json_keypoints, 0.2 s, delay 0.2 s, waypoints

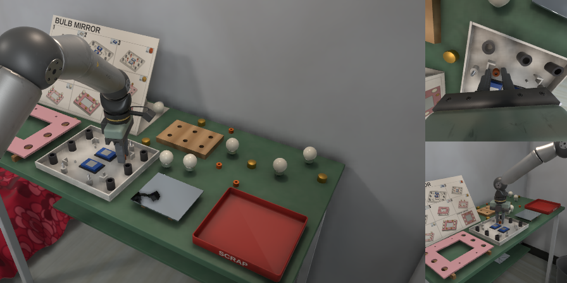R 627 87 22, 0 0 -100, -92 -40 0, 23. Base. Camera -29 -535 702, 72 37 -58, 48 -88 3
{"arm": {"points": [627.4, 87.4, 141.6, 646.7, 95.9, 21.6, 607.4, 78.8, 21.7]}, "base": [0.0, 0.0, 0.000]}

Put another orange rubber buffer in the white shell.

{"arm": {"points": [640.4, 71.6, 196.2, 660.6, 77.8, 76.2, 619.6, 65.4, 76.3]}, "base": [0.9, 0.0, 0.000]}
